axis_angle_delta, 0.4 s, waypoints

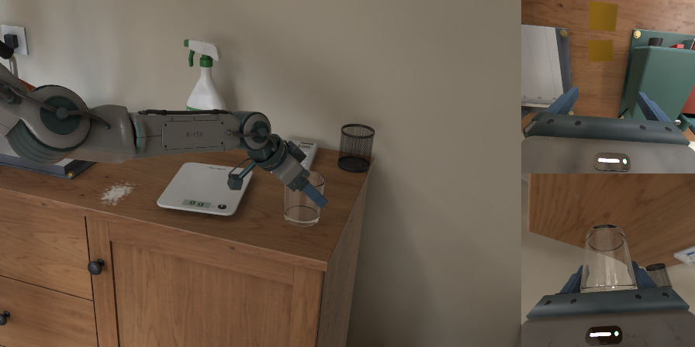R 634 -825 876, 48 -50 -72, 72 69 0, 79. L 725 238 954, 0 0 -100, 0 100 0, 110. Camera -428 -1066 1444, 85 28 -44, 33 -94 4

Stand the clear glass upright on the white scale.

right position: 1.9 7.5 3.8; rotation: 0.00 -0.03 1.00 2.6; gripper: 6.9
left position: -0.1 0.1 0.0; rotation: -0.70 -0.69 0.18 0.2
